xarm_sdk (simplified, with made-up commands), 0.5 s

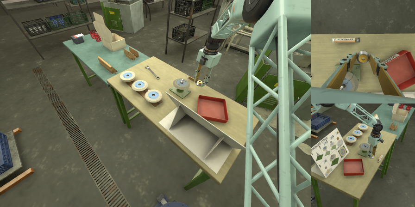R 802 559 86, -1 -1 -100, -15 -99 1, 55. Camera 34 265 725, 45 45 -77, 71 -70 0
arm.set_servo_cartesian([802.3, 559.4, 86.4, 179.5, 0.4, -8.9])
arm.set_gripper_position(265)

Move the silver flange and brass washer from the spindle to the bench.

arm.set_servo_cartesian([801.4, 559.5, 28.6, 179.7, -0.2, -8.8])
arm.set_gripper_position(222)
